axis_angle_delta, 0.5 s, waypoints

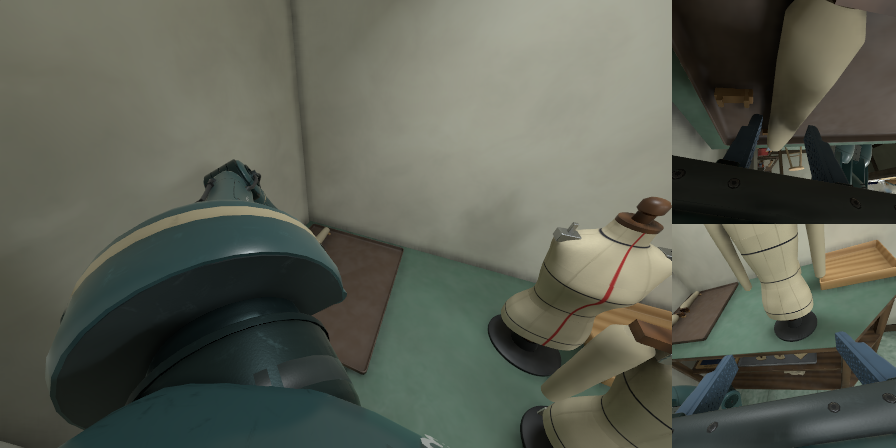R 320 -315 977, 57 71 -42, 75 -66 -9, 110. L 134 586 764, -35 -49 -80, 58 -78 23, 48. Base. Head 61 37. Camera 72 76 1374, 39 70 -60, 87 -49 0

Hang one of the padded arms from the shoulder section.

right position: 0.0 0.0 0.0
left position: -0.7 -0.9 -1.5; rotation: 0.66 -0.48 -0.58 0.1
